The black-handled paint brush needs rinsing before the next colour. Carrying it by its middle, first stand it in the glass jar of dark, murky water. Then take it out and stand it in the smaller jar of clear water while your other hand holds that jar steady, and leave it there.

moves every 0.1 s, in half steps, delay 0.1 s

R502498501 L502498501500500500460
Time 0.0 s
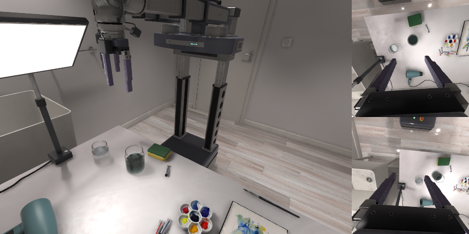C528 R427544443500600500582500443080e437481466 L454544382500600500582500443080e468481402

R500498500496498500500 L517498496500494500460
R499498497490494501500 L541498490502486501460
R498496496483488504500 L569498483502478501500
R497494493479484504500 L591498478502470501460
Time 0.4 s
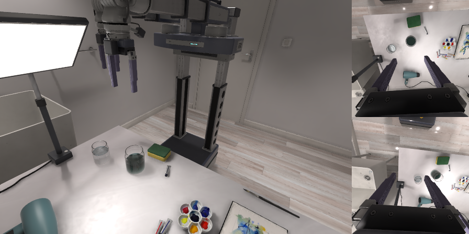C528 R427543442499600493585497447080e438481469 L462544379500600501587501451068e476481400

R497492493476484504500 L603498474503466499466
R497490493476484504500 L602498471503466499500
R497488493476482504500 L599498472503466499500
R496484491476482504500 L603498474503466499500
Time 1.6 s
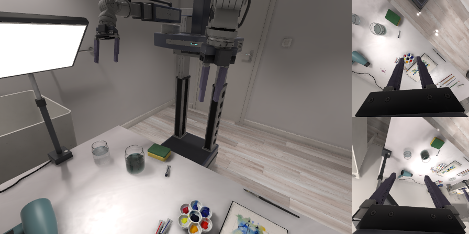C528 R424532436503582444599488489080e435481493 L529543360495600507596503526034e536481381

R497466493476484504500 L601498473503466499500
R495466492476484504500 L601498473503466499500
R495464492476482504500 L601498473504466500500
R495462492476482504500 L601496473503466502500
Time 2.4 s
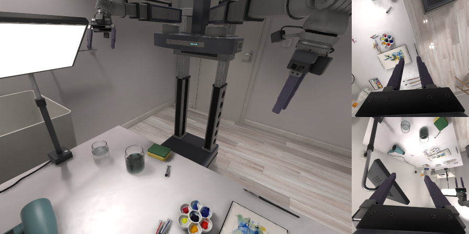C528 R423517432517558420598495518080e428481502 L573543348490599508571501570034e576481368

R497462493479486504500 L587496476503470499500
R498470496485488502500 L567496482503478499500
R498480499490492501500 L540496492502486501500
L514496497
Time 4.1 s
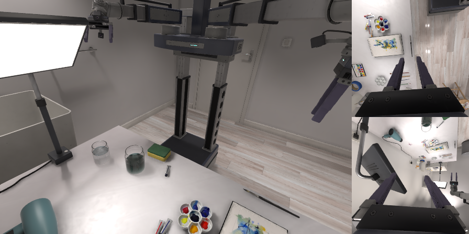C528 R422514431523548416596500527080e424485504 L588546343488599508557500582034e591485363

R501540503e500540500 L499538502e499540502
R499546502e501544498 L499546502e497544501
R499552502e500544496 L501552503e496544502
R499552502e500544496 L501554503e496544502
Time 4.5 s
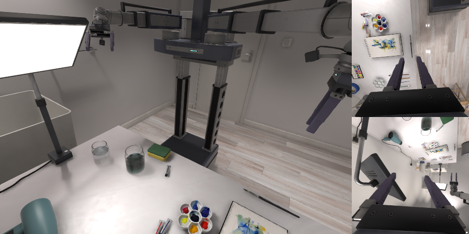C528 R422524431523549416596500527080e424494503 L588555343488599508557500582034e591494363

R499550502e501544498 L499552502500500500500e497544501
R499548502e501544498 L499554502e497544501
R499550502e501544498 L499556502e497544501
R499548502e500544500 L500554500e500544500
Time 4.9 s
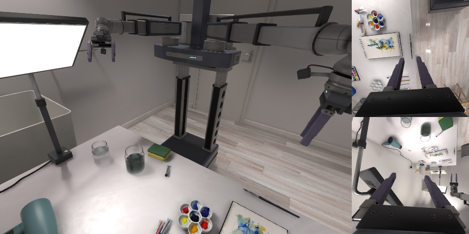C528 R423534431523550416596500527080e424504503 L588565343489599508557500582034e590504364

R499546502e500544500 L500554500e501544498
R499546502e500544500 L499552502e500544500
R499548502e500544500 L499554502e500544500
R499548502e500544500 L499554502e500544500
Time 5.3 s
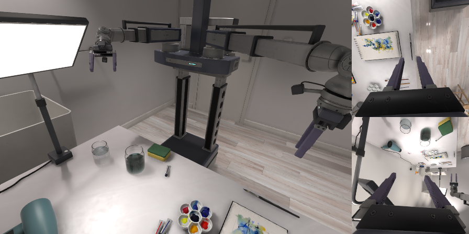C528 R423543431523550416596500527080e424512503 L588574343489599508557500582034e590512363

R499548502e500544500 L499554502e500544500
R499548502e500544500 L499554502e500544500
R499548502e500544500 L499556502e500544500
R499548502e500544500 L499554502e500544500
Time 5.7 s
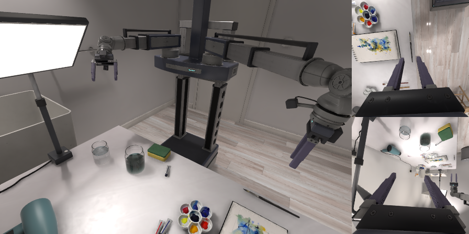C528 R423553431523550416596500527080e424522503 L588584343489599508557500582034e590522364

R501548503e500544500 L499556502e500544500
R501548503e500544500 L499554502e500544500
R499546502e500544500 L501554503e500544500
R499546502e498544499 L502552501e501544498
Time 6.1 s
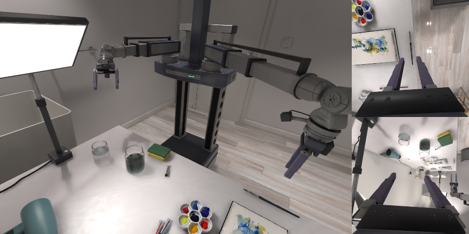C528 R423564431523550416596500527080e424534503 L588595343489599507557500582034e590534364

R499548502e500544500 L500554500e501544498
R499548502e501544498 L499554502e500544500
R499548502e498544499 L499554502e499544502
R499548502e500544500 L499554502e500544500
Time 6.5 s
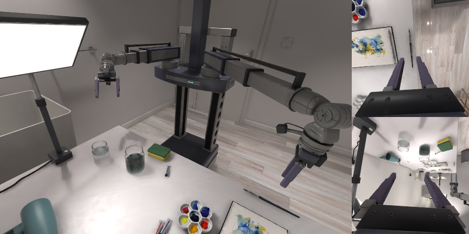C528 R423574431523550416596500527080e424544503 L588605343489599508557500582034e590544364

R499546502e500544500 L499552502e500544500
R499546502e500544500 L499554502e500544500
R499548502e500544500 L500554500e500544500
R499546502e500544500 L500550500e501544498
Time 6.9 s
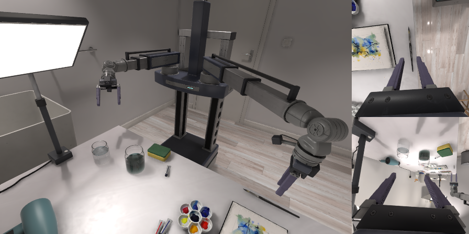C528 R423584431523550416596500527080e424554503 L588615344489599508557500582034e590554364

R500540500e499544502 L499546502e501544498
R499530502e501540503 L499536502e503540499
R499522502e499528502 L499524502e501528498
R499512502e500516500 L499512502e501516498
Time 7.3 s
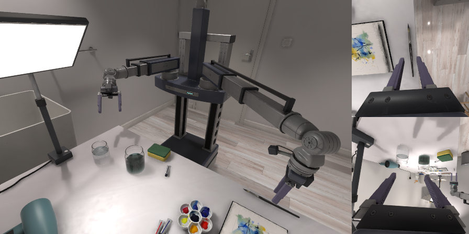C528 R422592431523548416596500527080e424562504 L588624343489599508557500582034e591562363

hold
L500498500
hold
hold
R500500500
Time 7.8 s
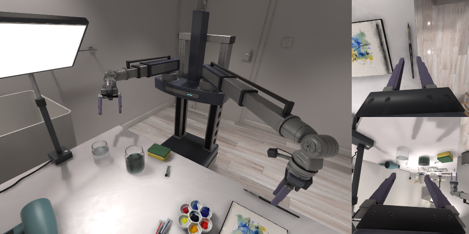C528 R422593431523548416596500527080e424563504 L588625343489599508557500582034e591563363

R499508502e500510500 L499506502e500510500
R499520502e500524500 L499520502e500524500
R499532502e500536500 L499534502e500536500
R500534500e500536500 L499534502e500536500
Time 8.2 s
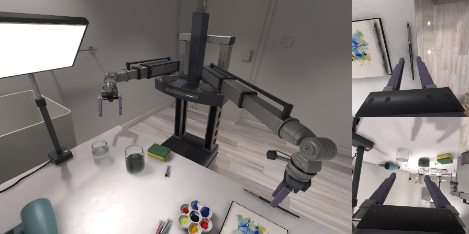C528 R422597431523548416596500527080e424565504 L588628343489599508557500582034e591565363

R499522502e500524500 L499522502e500524500
hold
hold
R500498500
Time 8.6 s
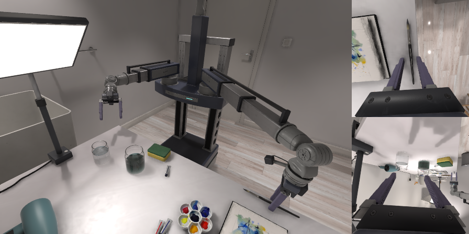C528 R422601431523548416596500527080e424570504 L588633343489599508557500582033e591570363

hold
hold
L500498500500500500466
hold
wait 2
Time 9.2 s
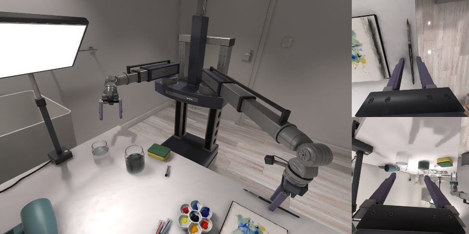C528 R422601431523548416596500527080e424570504 L588633343489599508557500582031e591570363

hold
hold
hold
hold
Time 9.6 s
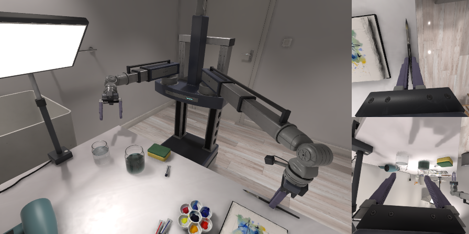C528 R423601431523548416596500527080e424570504 L588633343489599508557500582007e591570363

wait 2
R500494500 L499494502
R500482500e500486500 L499482502e500486500
R499466502e500468500 L499466502e500468500
R499452502e499458502 L499450502e503458499
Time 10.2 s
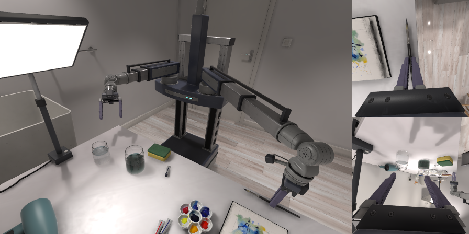C528 R423599431523548416596500527080e424569503 L588631343489599508557500582007e591569363

R499444502e501456503 L499444502e504456498
R499446502e501456503 L500444500e504456498
R499454502e500456500 L500450500e500456500
R499468502e501464498 L499462502e499464502
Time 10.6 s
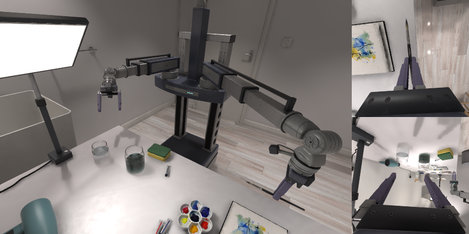C528 R422587431523548415596500527080e424557504 L588619343488599508557500582007e591557363

hold
hold
hold
hold
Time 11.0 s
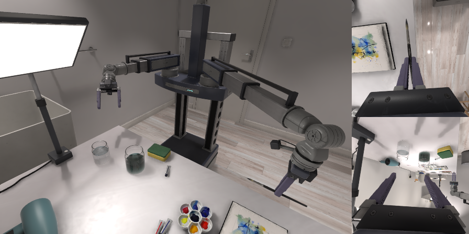C528 R422586431523549416596500527080e424555504 L588617343489599508557500582007e591555363

R499496502 L482496506494508501500
L465496511486514503500
L447496517481520505500
L436496520477526507500
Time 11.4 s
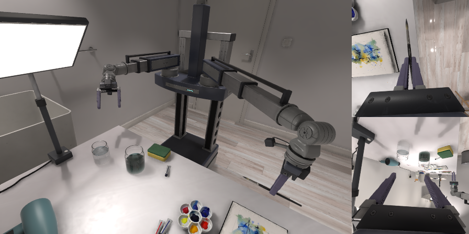C528 R422585431523548416596500527080e424555504 L581617345487599501565508576007e586555370

L430494518474528508500
L432492519474528508500
L431488521474528508500
L431486521474528508500
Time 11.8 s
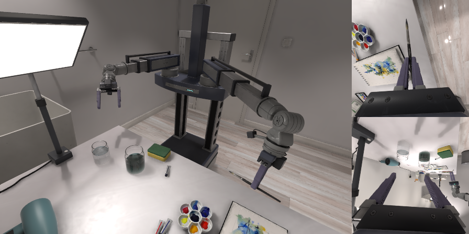C528 R422585431523548416596500527080e424555504 L566616349480597486578525557007e576555384

L432484519474528508500
L430482518475528506500
L430480518474528508500
L432478519474528508500
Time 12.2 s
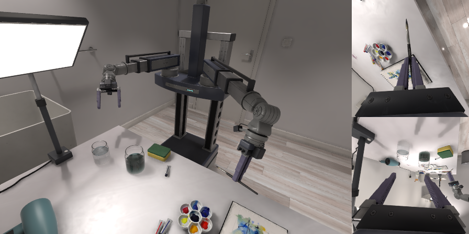C528 R422585431523548416596500527080e424555504 L551613353471592473586537534007e568555396

L432476519474528508500
L432476519474528508500
L431474521474528508500
L431472521474528508500
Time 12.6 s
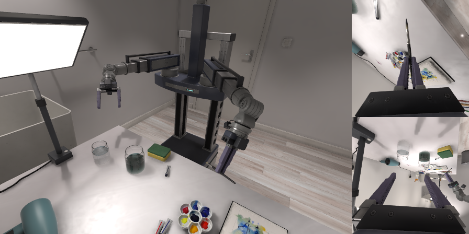C528 R422585431523548416596500527080e424555504 L536608358460584463589545507007e561555406

L432470519474528508500
L432468519474528508500
L432468519474528508500
L431468521474528508500
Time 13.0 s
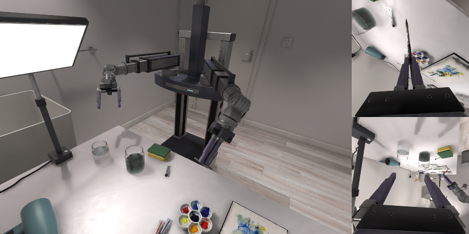C528 R422585431523548416596500527080e424555504 L522601362448574458585548479007e555555413

L431466521474528508500
L432464519474528508500
L432466519476528509500
L431466521476528509500
